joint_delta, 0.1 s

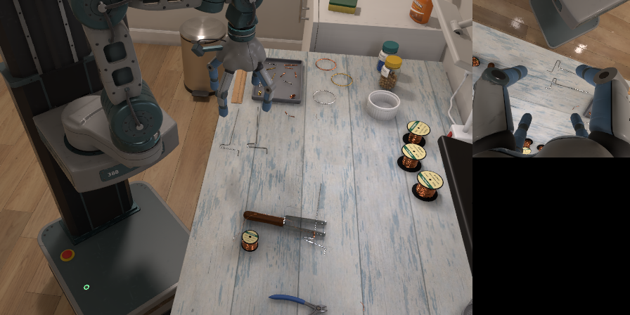R joints -16 -61 -13 119 -1 74 -32, 277 299 190, -1 0 -100, -34 94 0, 123, tips 0 -70 157, 72 0 158, 0 72 158, -72 0 158. Torso joints 472. Camera 980 -258 869, -56 44 -71, 61 79 1

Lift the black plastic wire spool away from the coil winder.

R570498517538508442289478t500512500i488500500m500488500r512500500
